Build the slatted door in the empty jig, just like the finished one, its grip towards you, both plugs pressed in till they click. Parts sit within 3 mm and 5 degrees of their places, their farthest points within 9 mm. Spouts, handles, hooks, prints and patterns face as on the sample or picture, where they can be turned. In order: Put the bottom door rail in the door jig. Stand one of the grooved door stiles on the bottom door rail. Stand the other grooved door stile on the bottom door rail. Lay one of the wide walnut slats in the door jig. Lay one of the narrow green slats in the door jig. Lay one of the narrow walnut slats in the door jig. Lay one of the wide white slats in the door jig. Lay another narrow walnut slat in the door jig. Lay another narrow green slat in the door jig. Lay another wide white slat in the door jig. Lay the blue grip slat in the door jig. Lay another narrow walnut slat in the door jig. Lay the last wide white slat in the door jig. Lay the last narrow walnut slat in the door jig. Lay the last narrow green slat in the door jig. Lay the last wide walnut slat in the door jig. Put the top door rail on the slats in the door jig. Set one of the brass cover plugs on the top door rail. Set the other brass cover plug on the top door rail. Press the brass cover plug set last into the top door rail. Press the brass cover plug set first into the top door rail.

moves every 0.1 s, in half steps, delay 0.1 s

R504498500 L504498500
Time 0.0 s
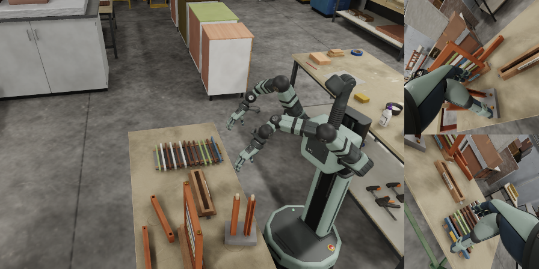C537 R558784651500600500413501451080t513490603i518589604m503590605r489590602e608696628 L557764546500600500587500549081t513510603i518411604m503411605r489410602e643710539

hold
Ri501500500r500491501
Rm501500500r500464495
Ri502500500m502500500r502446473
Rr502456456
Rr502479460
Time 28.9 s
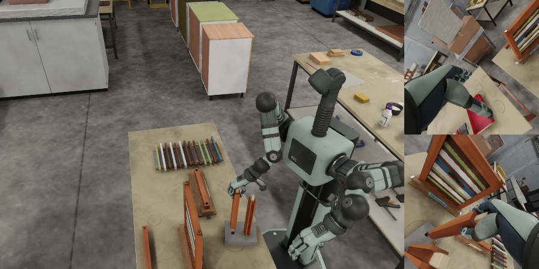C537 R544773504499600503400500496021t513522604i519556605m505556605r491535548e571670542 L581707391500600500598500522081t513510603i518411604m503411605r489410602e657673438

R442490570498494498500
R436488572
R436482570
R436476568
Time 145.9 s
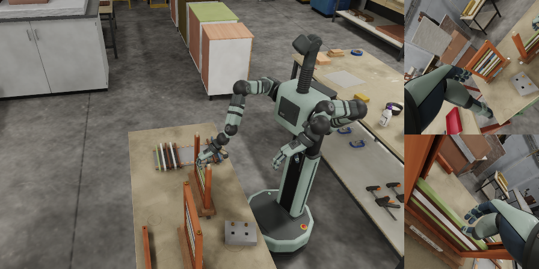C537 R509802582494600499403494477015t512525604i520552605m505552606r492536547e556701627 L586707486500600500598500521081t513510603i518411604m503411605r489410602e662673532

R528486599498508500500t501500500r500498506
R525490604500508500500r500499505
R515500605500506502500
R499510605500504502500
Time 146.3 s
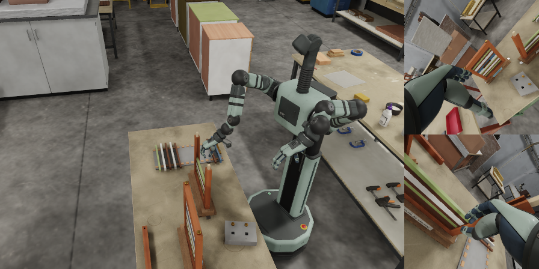C537 R514799603493600499402493483016t512525604i520553605m505553606r492534553e554691636 L586707486500600500598500521081t513510603i518411604m503411605r489410602e662673532

R476524600r500500501
R457536588
R441546574500496500500
R429552561500494502500
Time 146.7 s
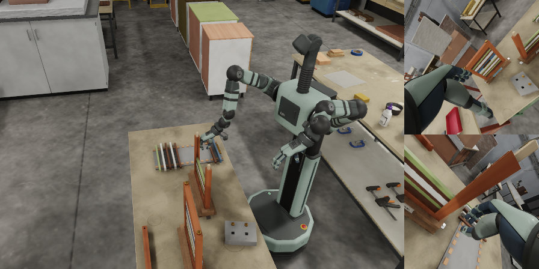C537 R510804624492600499402492484016t513525604i520553605m505553606r492534555e547692648 L586707486500600500598500521081t513510603i518411604m503411605r489410602e662673532

R424556556500494502500
R424554552500494500500
R426552550500492500500
R428552549500492502500
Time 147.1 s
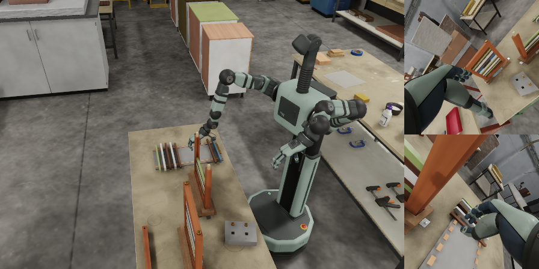C537 R493816635493600499402492480016t513525604i520553605m505553606r492534555e539704658 L586707486500600500598500521081t513510603i518411604m503411605r489410602e662673532

R428550549500494502500
R429544545500496500500
R429534543
R429524543
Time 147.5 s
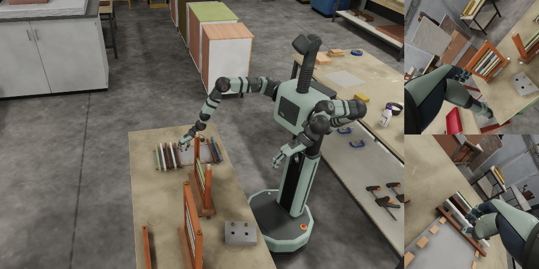C537 R476828645493600499403493475016t513525604i520553605m505553606r492534555e534719663 L586707486500600500598500521081t513510603i518411604m503411605r489410602e662673532

R432524539500502502500
R443528531500504502500
R466532520
R487530510
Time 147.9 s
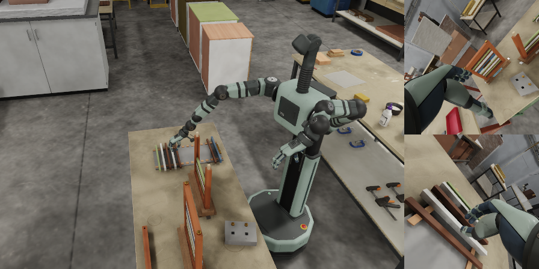C537 R461835652493600499403493476016t513525604i520553605m505553606r492534555e534735667 L586707486500600500598500521081t513510603i518411604m503411605r489410602e662673532

R498516502
hold
hold
hold
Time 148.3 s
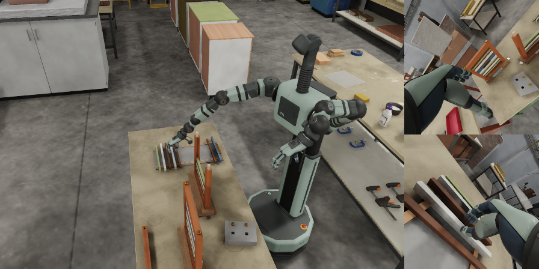C537 R459839653493600499403493477016t513525604i520553605m505553606r492534555e535742668 L586707486500600500598500521081t513510603i518411604m503411605r489410602e662673532

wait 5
R504498500
R504498498
hold
hold
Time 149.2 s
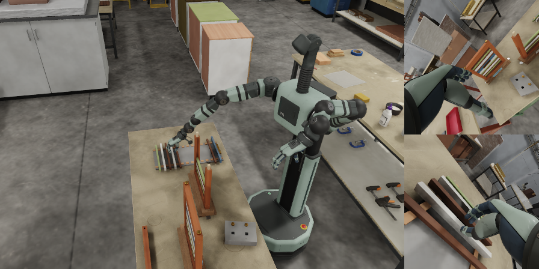C537 R459839653492600499403492477016t513525604i520553605m505553606r492534555e535742668 L586707486500600500598500521081t513510603i518411604m503411605r489410602e662673532

hold
R502506502
R502516502
R502522502
R502520500
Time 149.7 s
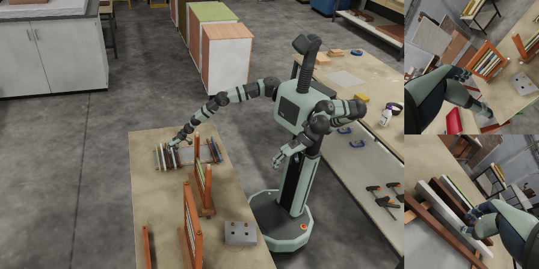C537 R459841653492600499403492477016t513525604i520553605m505553606r492534555e536744668 L586707486500600500598500521081t513510603i518411604m503411605r489410602e662673532

R504510500
hold
hold
Rt500502500i500498500m500498500
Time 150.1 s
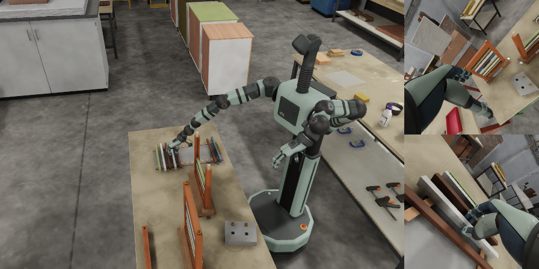C537 R459844653493600499403492477016t513525604i520553605m505553606r492534555e537749668 L586707486500600500598500521081t513510603i518411604m503411605r489410602e662673532

Rt500505500i500495500m500494500
Ri500494500
Rt500505500i500494500m500494500
Rt500502499i499498499m500498499
Rt501507498i499497499m500497498r500500499
